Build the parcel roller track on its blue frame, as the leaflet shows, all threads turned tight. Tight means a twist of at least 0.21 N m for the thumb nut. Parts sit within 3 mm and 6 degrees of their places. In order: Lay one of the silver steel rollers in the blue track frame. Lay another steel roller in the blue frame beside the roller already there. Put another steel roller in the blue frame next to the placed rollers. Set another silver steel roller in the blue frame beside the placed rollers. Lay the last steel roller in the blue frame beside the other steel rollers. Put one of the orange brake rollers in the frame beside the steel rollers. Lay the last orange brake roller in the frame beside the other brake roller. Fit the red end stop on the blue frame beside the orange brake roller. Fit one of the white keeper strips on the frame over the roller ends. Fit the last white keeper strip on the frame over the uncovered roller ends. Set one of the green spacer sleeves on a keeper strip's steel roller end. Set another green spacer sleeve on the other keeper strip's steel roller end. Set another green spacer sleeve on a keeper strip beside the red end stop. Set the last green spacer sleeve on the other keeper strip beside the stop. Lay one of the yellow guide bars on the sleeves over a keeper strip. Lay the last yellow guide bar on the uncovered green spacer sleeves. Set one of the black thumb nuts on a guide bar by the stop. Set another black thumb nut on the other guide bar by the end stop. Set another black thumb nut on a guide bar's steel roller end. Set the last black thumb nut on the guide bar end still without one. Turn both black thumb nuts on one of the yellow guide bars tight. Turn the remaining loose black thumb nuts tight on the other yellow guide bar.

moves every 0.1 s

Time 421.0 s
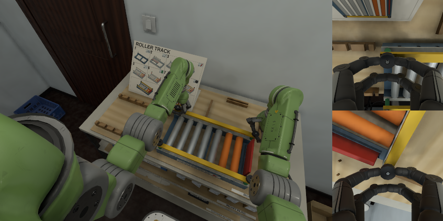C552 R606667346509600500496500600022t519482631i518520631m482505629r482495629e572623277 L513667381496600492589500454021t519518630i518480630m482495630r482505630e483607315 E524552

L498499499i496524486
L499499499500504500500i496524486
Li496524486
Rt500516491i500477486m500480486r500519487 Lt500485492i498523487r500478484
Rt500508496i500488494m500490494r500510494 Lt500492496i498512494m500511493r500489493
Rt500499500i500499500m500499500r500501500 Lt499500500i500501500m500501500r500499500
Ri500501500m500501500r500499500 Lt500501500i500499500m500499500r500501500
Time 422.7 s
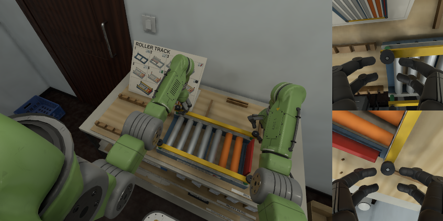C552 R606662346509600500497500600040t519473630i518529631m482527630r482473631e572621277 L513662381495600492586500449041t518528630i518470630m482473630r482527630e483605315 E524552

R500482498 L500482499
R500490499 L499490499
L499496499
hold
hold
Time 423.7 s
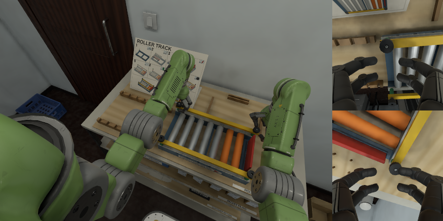C553 R605660345508600499497502600039t519473630i518527631m482527630r482473631e570619274 L512660379495599491586500449038t518528630i518473631m482473630r482527630e481602311 E524552

R496493491 B449501500
R497495493501500499500 L497496493 B452501499
B463500499
B480500500
hold
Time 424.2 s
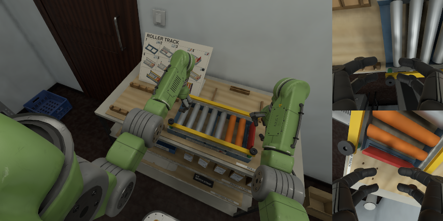C551 R607657349509600501497499600039t519473630i518527631m482527630r482473631e574619283 L514657383496600493586500449038t518528630i518473631m482473630r482527630e485603320 E524552

hold
hold
hold
hold
hold
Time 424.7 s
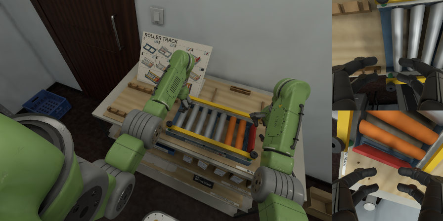C552 R606659346509600500497500600039t519473630i518527631m482527630r482473631e572619277 L512659380496600492586500449038t518528630i518473631m482473630r482527630e482603314 E524552

hold
hold
hold
hold
R498499496500488500500 L499499496501487500500
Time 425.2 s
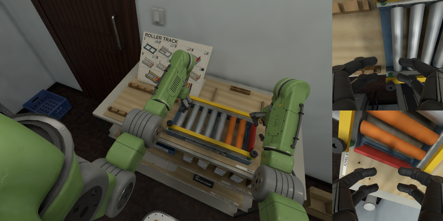C552 R606659346509600500496501600039t519473630i518527631m482527630r482473631e572619278 L513659381496600492587500451038t518528630i518473631m482473630r482527630e482603315 E524552

R495497491500475501500 L497498491501473500500
R494496489500463501500 L496497490501461500500
R494497491499456501500 L497498491502454500500
R495500493499454502500 L498500493502451500500
R496501494499453502500 L499501494501451500500
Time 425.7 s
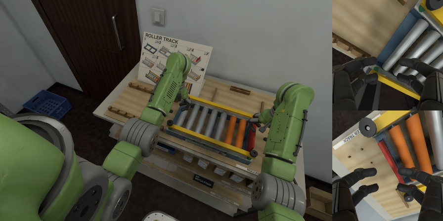C552 R604658343505600504430500572039t519473630i518527631m482527630r482473631e571620274 L512658378502600495597500525038t518528630i518473631m482473630r482527630e481609312 E524552

R496500493498453501500 L500500494501451501500
R495499493498452500500 L499500493501450501500
R494499492498453500500 L499499492501450501500
R494499492498453500500 L498500492501451501500
R495499492498453500500 L498499493501451502500
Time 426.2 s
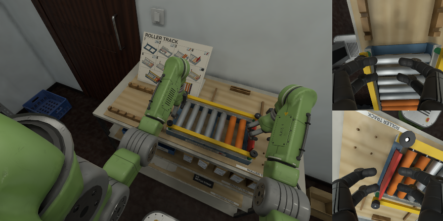C552 R601658340501600503400501494039t519473630i518527631m482527630r482473631e570618270 L512659374503600499540500592038t518528630i518473631m482473630r482527630e479617308 E524552

R495499493498452500500 L498500493500450502500
R495500493498452500500e499496499 L499500493500450501500e501503497
R494499493499453499500e499500500 L500500493499451501500e500499496
R494499493499453499500e498503499 L499499493499451502500e501496497
R494500492499453498500 L499499493499451502500
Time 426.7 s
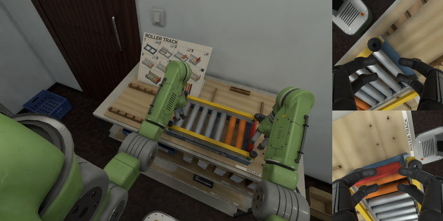C552 R598659336500600500440501420039t519473630i518527631m482527630r482473631e569618268 L511660371500600500452500588038t518528630i518473631m482473630r482527630e479620305 E524552

R494499492499453498500 L499499493499450501500
R494499492499452499500 L498500493499450501500
R495499493499452499500 L498499494499451501500
R494500493500453498500 L499499494498451501500
R494499492501453498500 L499500493498451500500
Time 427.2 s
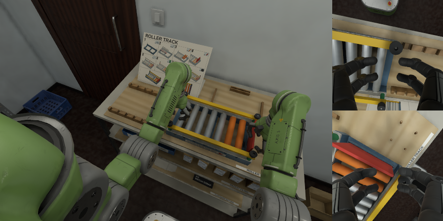C552 R596659333503600501522501403039t519473630i518527631m482527630r482473631e566616263 L511660368500600497401500517038t518528630i518473631m482473630r482527630e479623304 E524552

R494499492501453498500 L498500493498451500500
R495499492501453498500 L498499493499450500500
R495500492501453499500 L498499493499450500500
R495500492501453499500 L499500493499451499500
R495499492501453499500 L499500493499451498500
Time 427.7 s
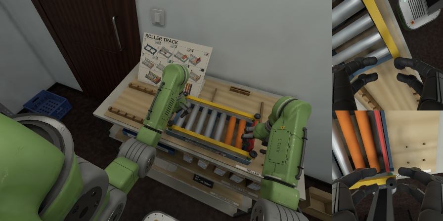C552 R594659330503600506584501446039t519473630i518527631m482527630r482473631e563615257 L510660366503600497420500440038t518528630i518473631m482473630r482527630e477624302 E524552

R495499493501456499500 L498500493499450498500
R496499494502460500500 L498500493499451498500
R497500495501469500500 L498499493499453499500
R498500496501479500500 L498500493499457499500
R499499498501489500500 L499499495499467499500
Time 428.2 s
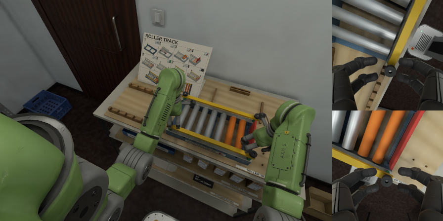C552 R592659328499600509600500507039t519473630i518527631m482527630r482473631e562613253 L510660363508600500494500400038t518528630i518473631m482473630r482527630e475628298 E524552

L500500496500477499500
L500499498500488500500
R499500499 L499500499500496500500
L499499499
hold
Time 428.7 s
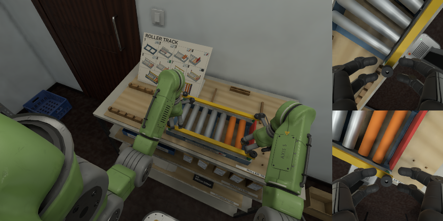C552 R591659328499600509599500510039t519473630i518527631m482527630r482473631e562613253 L510660362508600501515500401038t518528630i518473631m482473630r482527630e474629297 E524552

hold
hold
R500499498
hold
hold
R499499499
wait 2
R498503498 L498504498
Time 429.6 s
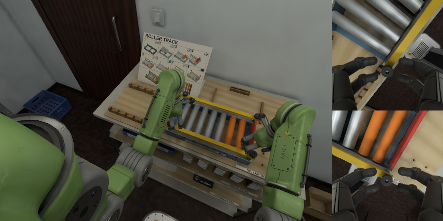C552 R591659327499600509599500510039t519473630i518527631m482527630r482473631e562613252 L510660362508600501515500401038t518528630i518473631m482473630r482527630e475629297 E524552

R496507497499500499500 L498508498
R496509498 L498509498e498504498
R498509499 L499508498e498502498
R500508499 L499508498e499502498
R500507498 L500506499
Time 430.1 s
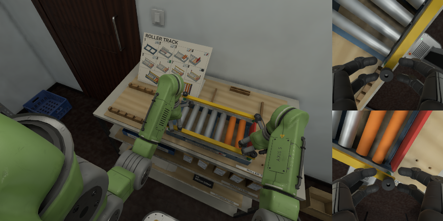C552 R591664327500600508599500510039t519473630i518527631m482527630r482473631e561615252 L509665361508600501515500401038t518528630i518473631m482473630r482527630e474631296 E524552

R500504499 L500503499
hold
R499499499
hold
Rt500503500i500497500m500498500r500503500 L500499499500500499500t500498500i500503500m500503500r500497500
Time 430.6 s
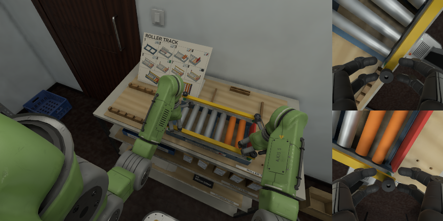C552 R590665327500600508599500510038t519473630i518527631m482527630r482473631e561615252 L509666361508600501515500401038t518527630i518473631m482473630r482527630e474632295 E524552

R500499499501501500500t500508500i500491500m500492500r500505500 L500499499500501499500t500492500i500505500m500508500r500492500
R500499499501502501500t500510500i500495500m500495500r500505500 L499498499500502500500t500490500i500505500m500505500r500495500
R501499499501505501500t500503500i500495500m500495500r500505500 L499498499500505500500t500495500i500505500m500501500r500495500
R501500499500511500500t500501500i500495500m500501500r500505500 L500499498500511500500i500505500m500499500r500495500
R504500498500529500500i500496500m500501500r500505500 L499500494500529500500i500505500r500496500
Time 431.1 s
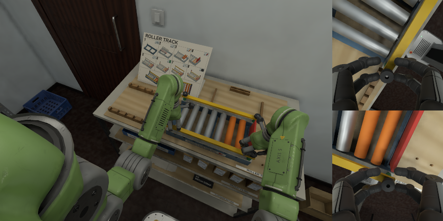C552 R591665327500600509600500497022t519480631i518519631m482522631r482480631e561616251 L509666361509600500501500400023t518520630i518480631m482476631r482520631e473631295 E524552

R506500497500548500500t500502500m500501500 L498499491500548500500t500499500r500501500
R508499495500559500500t500498500m500499500r500501500 L496500491500559500500t500500501i500501500m500501500r500499500
R508499494500561499500t500503498i500492496m500491497r500508496 L495500492500561500500t500497498i500507496m500509496r500492496
R507500493500561499500t500507495i500486492m500485493r500514492 L494500493500561500500t500490494i500517490m500520490r500480489
R505501492500561500500t500505497i500492496m500491496r500510495 L493499494500561500500t500484490i500525483m500527483r500473482
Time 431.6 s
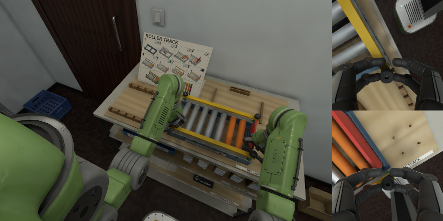C552 R595665324508600504546500411007t519485627i518508626m482520629r482481630e561620252 L507666357504600492414500450004t518513627i518493625m482479630r482519630e473624294 E524552

R504501491500561500500t500502499 L492499496500561500500t500488493i500518489m500525485r500474484
R502500489500561500500m500491496r500511495 L492498498500561500500t500497499i500505499m500522488r500477487
R500500489500561500500i500500501r500512494 L492498500500561500500t500507505i500486508m500505501r500498500
R498501489499560500500t500497503i500509505m500497501r500503500 L492499501500561500500r500498501
R496501490499560500500m500497502 L493499503500561500500t500506504m500506500
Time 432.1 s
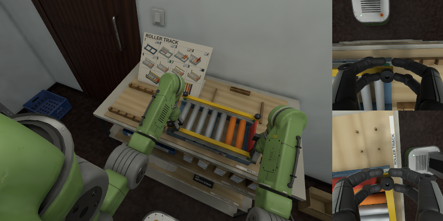C552 R595665320507600495441500419011t519484629i518511629m482518630r482480631e562623253 L502666357495600492416500555013t518516629i518487629m482479632r482520632e473617293 E524552

R494501491500561500500r500504500 L494500504500561500500t501502502m500507499r500496499
R493502493500561500500m500497501r500505499 L496500506501561500500i500498501m500507499e500487498
R492502494499561501500r500506498 L497500507501561500500r500494498e500492498
R491502496499561501500i500501500r500507498 L499500508500561500500m500507498r500493498e500501499
R491503498500561501500m500497500r500507498 L501500508500561500500m500508497r500492497e500505499
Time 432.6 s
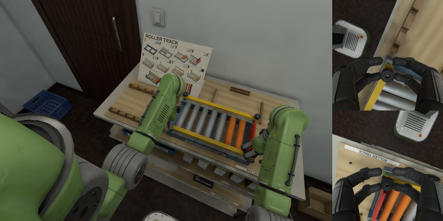C552 R590665318499600492401500517018t519483630i518517631m482518631r482480632e563625255 L500666362491600501512500599017t519517630i518483631m482481632r482521632e472613292 E524552

R491503500500561501500r500508498 L503500507501561500500e500505499
R491503502499561501500m500496500 L505500506501561500500r500491497
R492503504499561501500m500495499r500508497e501500501 L507500505501561500500m500509496r500490496e500503499
R494503505499561501500r500508497e500499500 L509500504500561500500e500502499
R495503506500561501500r500509497e500495497 L509500501500561500500r500489496e500504500
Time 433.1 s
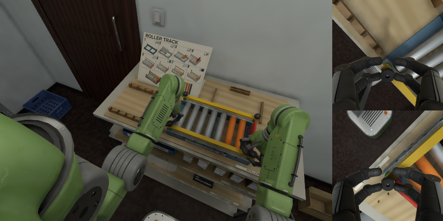C552 R587664321493600497461500592018t519483630i518517631m482519631r482481632e563624255 L502666365496600508590500544017t519517630i518483631m482481632r482520632e472613291 E524552

R497503507500560501500e499498497 L510500500500561500500r500489495e499503499
R499503507500560501500m500494498r500509496e500505499 L510500497501561500500m500510495r500488495e499502499
R501503506500561501500m500493498r500510496e501512501 L509500495500561499500m500511495
R503503506501561501500 L508500493500560499500r500488495
R504502505501557501500m500492498r500510496 L507500493500556500500m500512494r500488494
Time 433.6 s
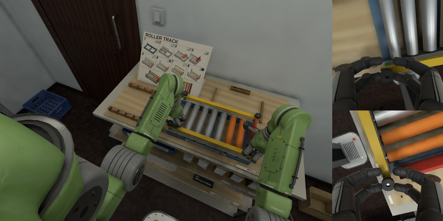C552 R588663325494600506565500576018t519483630i518517631m482520631r482481631e563626254 L507665365506600507579500439017t519517630i518483631m482480632r482519632e472612291 E524552

R503502502500537501500m500491498 L504500494500536500500m500513494
L501500496500514500500r500487494
Rm500490497r500510495 L500500498m500514493
Rr500511495 Lr500487494
R500499499500500500500m500489497 Lm500515493
Lm500515492r500486493
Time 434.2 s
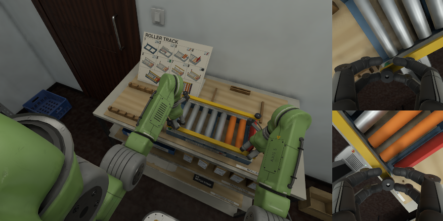C552 R589663326496600507586500551018t519483630i518517631m482520631r482482631e563628255 L509665364507600505555501417017t519517630i518483631m482480632r482519631e471611291 E524552

Rm500488496r500511494 Lm500516492
Rr500512494
R499500499t500498500i500502500m500490496r500510494 Lt500503500i500498500m500514492r500488493
R498501498500499500500t500493500i500508500m500496496r500504494 L500499498500499499500t500508500i500492500m500509493r500494494
R498502498501497501500t500491500i500509500m500500496r500501494 L499499498500498499500t500509500i500491500m500506493r500497494
R498501498501496501500m500501496r500499495 L499497499500496500500m500505494r500498495e501504502
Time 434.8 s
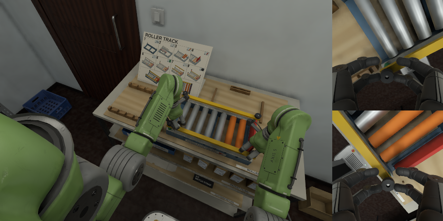C552 R588664326495600508585500553033t519475631i518524631m482520629r482481628e562628254 L508665363508600505557500418032t519525631i518476631m482479629r482520629e471611290 E524552

R498497498500493501500m500502498r500498497 L499495499500493500500i500496500m500504495r500499496e501505503
R496495496500476500500m500502499r500496500 L497493500500475500500m500503496r500500498e501507502
R494494493500455500500m500504501r500494503 L494493502500454500500m500502498r500502500
R495497491500443500500m500505502r500494504 L492496503500442500500m500500499r500505502
R497498491500439500500 L491499503500439500500m500494504r500506504
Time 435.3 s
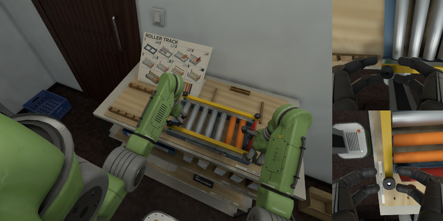C552 R587663324491600503533500594037t519473630i518526631m482525629r482475629e562624254 L506663365503600509596499472036t519526631i518474631m482481626r482522627e472615291 E524552

R499499491500439500500m500502502r500498502 L491500501500439500500m500493505r500505504
R500500490500439500500m500501501e500491500 L491500499500439501500m500494504e502502502
R501500490500439500500 L491499496500439501500r500502501
R504499491500439500500 L492499494500439500500
R505499492500439500500 L494499493500439500500
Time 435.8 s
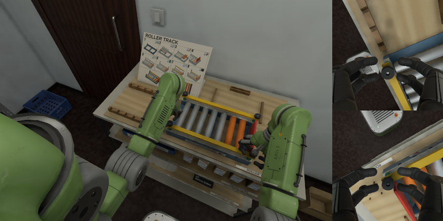C552 R588663319493600494430500571037t519473630i518526631m482526630r482474631e562617253 L501664364494600506568500574036t519526631i518474631m482474630r482526631e472618292 E524552

R507499493500439500500 L495500492500439501500
R508500496500439500500 L496500491500439501500
R508500498500439500500 L498499490500440500500
R508499500500439499500e499496500 L500499490500440500500
R508499501500439499500 L503499491500439500500
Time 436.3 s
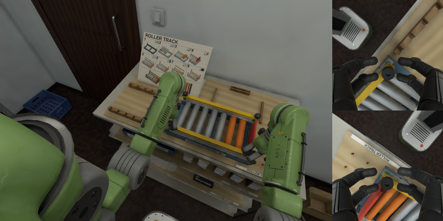C552 R592662318502600491402500479037t519473630i518526631m482526630r482474631e561611252 L500663360491600498475500597036t519526631i518474631m482474630r482527631e473621293 E524552

R507499503500439500500 L504500491500439500500
R506499504500439500500 L506499492500440500500
R505500506500439500500e500512500 L507500494499439500500e499486500
R504499507501440500500e500514500 L508500496499439500500
R502499508501440500500e500509500 L509500498500439500500e499491499
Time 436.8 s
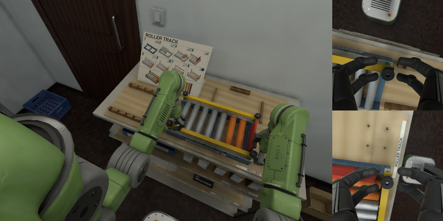C552 R595662321509600499486500401037t519473630i518526631m482526630r482474631e561612252 L504663356499600490400499509036t519526631i518474631m482474630r482527631e473619294 E524552

R499500508500439500500e500504499 L508499500501439500500e498495498
R497499508500439500500e500503499 L508498502501439499500e498499499
R496500506500439500500e500501499 L507500503500438500500e499509501
R494498506501439500500 L506499505500438500500
R493499505501439500500 L505499506500439500500
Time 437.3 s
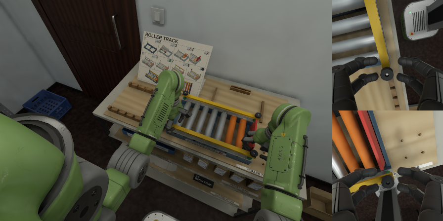C552 R594661326506600506576500435037t519473630i518526631m482526630r482474631e561612251 L508662358507600494439499421036t519526631i518474631m482474630r482527631e473620294 E524552

R492503503500439500500 L503502507501439500500
R491507501500441500500 L501506508501441500500
R493505500501459500500 L500506505500459499500e500512501
R497502499501483500500 L500502502500482499500
hold
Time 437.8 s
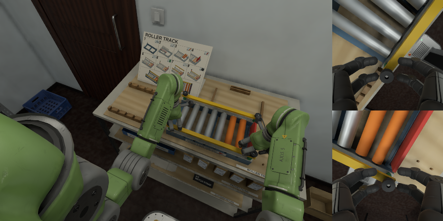C552 R590664327499600509599500510037t519473630i518526631m482526630r482474631e561610250 L509665361509600501516500401036t519526631i518474631m482474630r482527631e473628294 E524552

R500499498500500500500
hold
hold
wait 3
R499500500
hold
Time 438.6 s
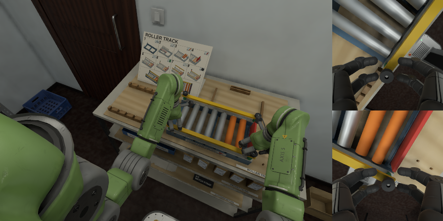C552 R590664327499600509599500510037t519473630i518526631m482526630r482474631e561610250 L509665362509600501515500401036t519526631i518474631m482474630r482527631e473628295 E524552

hold
R500499499
hold
Rt500505500i500495500m500496500r500505500 L499499499500501500500t500495500i500505500m500504500r500495500
R500499499499502500500m500495500 L499500498500502501500t500494500m500505500
R501499499499504500500t500505500i500495500r500505500e502503503 L499500498500504501500i500505500m500505500r500495500
R501500499500506500500i500495500m500495500r500505500e501506502 L500500498500506501500i500505500m500505500r500495500
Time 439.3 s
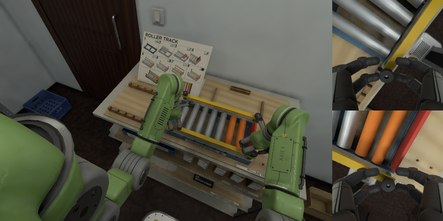C552 R591663327499600508600500507028t519478630i518522631m482522630r482478631e561610251 L509664361509600501512500401027t519521631i518478631m482477631r482522631e473628295 E524552

R502500498500516500500t500502500i500495500m500495500r500505500 L500500496500516500500t500499500i500505500m500499500r500495500
R505499498500536500500t500502500m500500501r500501500 L499499493500536500500t500498500m500499500
R508499496500552500500t500503500m500501500r500499500 L498499491500552500500t500497500r500500499
R508500494500559500500t500499500i500498499m500498499r500502499 L496499491500559500500t500501500i500502499m500504499r500497499
R507500494500561500500t500504497i500491495m500489495r500511495 L495499492500561500500t500496497i500510495m500513495r500488494
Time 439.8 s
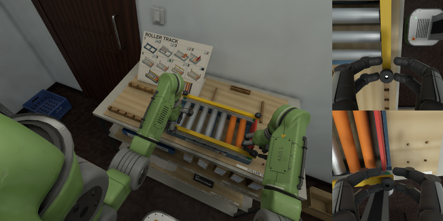C552 R594663326504600507582500443020t519481631i518517631m482521631r482479631e561614252 L508664358507600496447500415019t519518631i518483630m482477631r482520631e473623294 E524552

R506500493500561500500t500501498i500495497m500493497r500508497e501506503 L493500493500561500500t500490494i500518489m500521489r500480489e499481498
R505500492500561499500t500501499i500497499 L492500495500561500500t500487492i500520487m500525485r500476485
R503500491500561499500m500494498r500508497 L491499497500561500500t500493496i500511494m500522488r500478487
R501500490500561499500t500501500i500499500m500493497r500509496 L491499499500561500500t500507504i500486508m500505500r500498500
R500500490500561500500i500498499m500492497r500510496 L492499501500561500500t500507505
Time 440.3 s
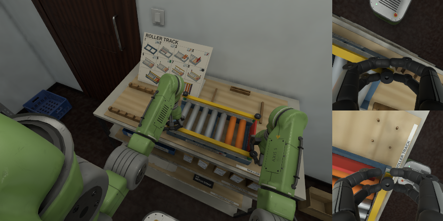C552 R596665322509600500496500400014t519482629i518512628m482519630r482480631e562619253 L505666356500600491400500499000t519510625i518497623m482479630r482519630e473616292 E524552

R498500490500561500500t500502499i500497498m500491496r500511495 L492499502500561500500i500487507m500506500r500497500
R496500490500561500500t500502499m500490496r500512495 L493500504500561500500m500507499
R495500492499561500500t500500502i500507503m500498500r500504499e502502503 L495500505500561500500m500508499r500494499e501500500
R493500493499561501500m500498500e502496503 L496500506500561500500m500508498e501505501
R492500494500561501500m500497500r500505499 L498500507500561500500m500509497r500493498e501503500
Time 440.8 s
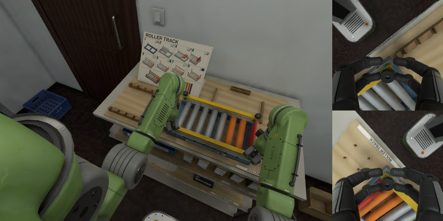C552 R593664318503600492405501470015t519484630i518514629m482519631r482480631e562620254 L500665359493600497465501594018t519517630i518484630m482480632r482521632e472613292 E524552

R491501496500561501500m500496500e501503501 L500500508501561500500r500492497e501502500
R491502499500560500500r500506499e501501501 L502500507501561500500r500491497e501503500
R491502502499560501500e500498501 L505501507500561500500m500509496r500490496e501504500
R492502504499561501500m500495499e501495501 L507501506500561500500m500509496r500489496e501502500
R494502506500561501500r500506499e501496500 L508500504500561500500m500510496r500488496e500504499
